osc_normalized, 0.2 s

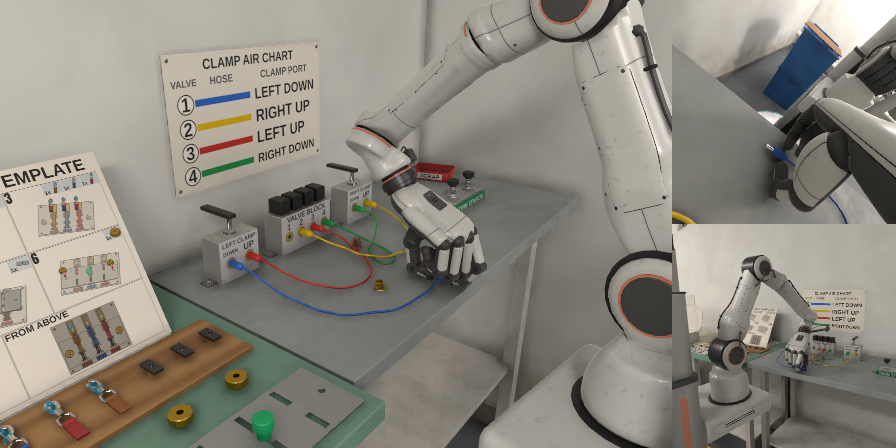R 440 -68 -3, 0 0 -100, -97 -25 0, 11, tips 24 43 154, 25 90 155, 9 61 105, -14 57 94, -30 56 85. Base. Camera -99 674 479, 69 -62 -38, -67 -74 0

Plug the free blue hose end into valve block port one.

[0.000, 0.000, 0.000, 0.000, 0.000, 0.000, 0.88, -0.001, 0.022, -0.001, 0.005, -0.013, 0.005, 0.000, 0.000, 0.000, 0.000, 0.000, 0.000, 0.000, 0.000, 0.000, 0.000, 0.000, 0.000]
